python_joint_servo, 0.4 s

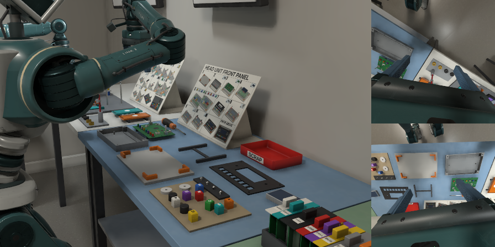R joints 103 7 -70 83 -79 112 -100, 416 21 322, 0 0 -100, 0 100 0, 110. L joints 22 104 -12 108 109 -93 22, 340 456 236, 3 -7 -100, -11 99 -8, 110. Torso joints 380. Base. Camera -311 -1129 507, 61 75 -27, 78 -63 0
right.servo_j([1.802, 0.121, -1.227, 1.444, -1.374, 1.960, -1.740])
right.gripper.move(0.110)
left.servo_j([0.379, 1.813, -0.203, 1.892, 1.908, -1.626, 0.386])
left.gripper.move(0.110)
torso.move(0.380)
base.move(0.000, 0.000, 0.000)

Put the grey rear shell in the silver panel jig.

right.servo_j([1.803, 0.120, -1.226, 1.442, -1.373, 1.962, -1.740])
left.servo_j([0.702, 1.691, -0.560, 1.896, 1.812, -1.626, 0.380])
torso.move(0.379)
